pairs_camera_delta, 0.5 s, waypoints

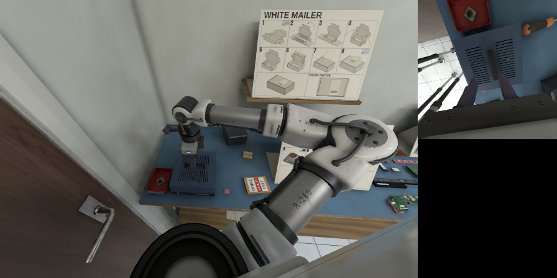R -60 77 554, 1 70 71, 5 -71 70, 45. Base. Head -16 45. Camera 620, 0 -71 -71

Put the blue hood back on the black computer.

position x=+18 y=+19 z=-105 rotation rx=-0.6 ry=+0.0 rz=+0.0 grip=+23 | head pan=+0.1 tilt=+0.0
